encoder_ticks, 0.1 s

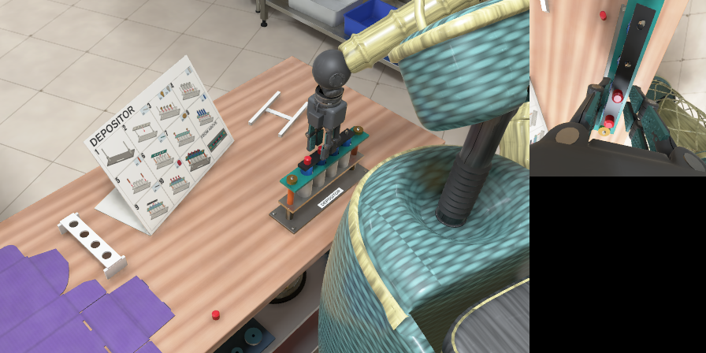R joints 131 37 45 130 -73 -58 -33, 551 -122 200, 1 0 -100, -95 -32 -1, 33. Torso joints 661. Base. Camera -257 457 1106, 62 -32 -72, -45 -90 2
3544,2468,2566,3527,1213,1383,1670,33,661,0,0,2048

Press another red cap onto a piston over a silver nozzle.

3544,2467,2565,3527,1213,1383,1671,32,661,0,0,2048
